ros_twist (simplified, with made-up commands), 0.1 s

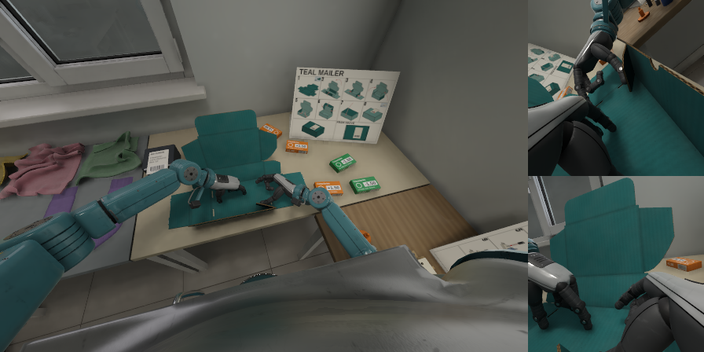R 442 -76 38, 8 82 -57, 99 0 14, 47, tips 16 5 124, 15 90 126, 6 43 74. L 457 33 16, 1 -1 -100, -14 99 -1, 56, tips 16 2 125, 15 -93 126, 7 -45 63. Base. Head -13 56. Camera 121 -15 617, 55 -12 -82, -22 -98 0

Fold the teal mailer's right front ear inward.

right_twist: {linear: {x: 0.042, y: -0.121, z: 0.012}, angular: {x: 0.00, y: 0.00, z: 0.00}}
right_gripper: {position: 0.049}
right_thumb: {thumb_x: 0.000, thumb_y: 0.000, thumb_z: 0.000}
right_index: {index_x: 0.000, index_y: 0.000, index_z: 0.000}
right_middle: {middle_x: 0.000, middle_y: 0.000, middle_z: 0.000}
left_twist: {linear: {x: 0.000, y: 0.000, z: 0.000}, angular: {x: 0.00, y: 0.00, z: 0.00}}
left_gripper: {position: 0.041}
left_thumb: {thumb_x: 0.000, thumb_y: 0.000, thumb_z: 0.000}
left_index: {index_x: 0.000, index_y: 0.000, index_z: 0.000}
left_middle: {middle_x: 0.000, middle_y: 0.000, middle_z: 0.000}
cmd_vel: {linear: {x: 0.000, y: 0.000}, angular: {z: 0.00}}
head: {pan: 0.00, tilt: 0.00}
